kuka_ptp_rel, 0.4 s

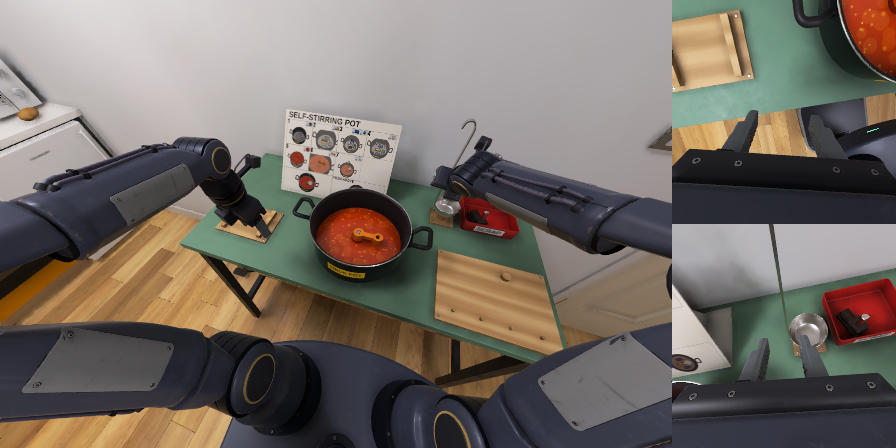R joints -9 21 7 97 -64 35 64, 604 -180 187, 71 -7 -70, -17 -98 -8, 36. L joints -1 -9 -5 112 -18 67 -20, 349 299 172, 16 -6 -98, -34 -94 0, 62. Torso joints 433. Base. Camera 47 18 611, 63 15 -77, 23 -97 0

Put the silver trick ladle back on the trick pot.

R: PTP_REL {A1 2.04, A2 1.83, A3 -0.63, A4 -0.38, A5 -2.62, A6 -5.21, A7 -2.48}
L: PTP_REL {A1 0.00, A2 -0.07, A3 0.00, A4 0.04, A5 0.00, A6 0.01, A7 -0.01}
